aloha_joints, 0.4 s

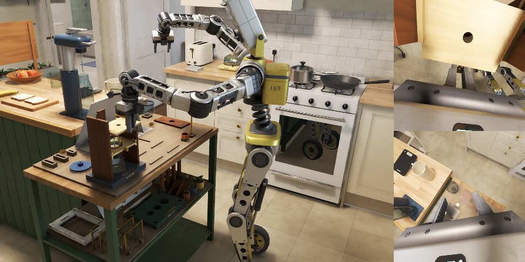R joints 128 15 -115 65 -86 103 101, 558 -206 451, 25 -51 -82, -90 -44 0, 60. L joints 77 61 -60 74 79 -104 -9, 491 447 251, 4 -1 -100, -32 -95 0, 13. Torso joints 478. Base. Camera -42 1710 804, 19 -90 -38, -98 -21 1
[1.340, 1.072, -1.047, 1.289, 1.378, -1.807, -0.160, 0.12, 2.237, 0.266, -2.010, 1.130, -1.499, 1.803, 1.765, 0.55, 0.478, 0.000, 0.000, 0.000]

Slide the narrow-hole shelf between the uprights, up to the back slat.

[1.382, 0.966, -1.067, 1.159, 1.332, -1.800, -0.191, 0.00, 2.236, 0.267, -2.010, 1.131, -1.499, 1.803, 1.766, 0.55, 0.479, 0.000, 0.000, 0.000]
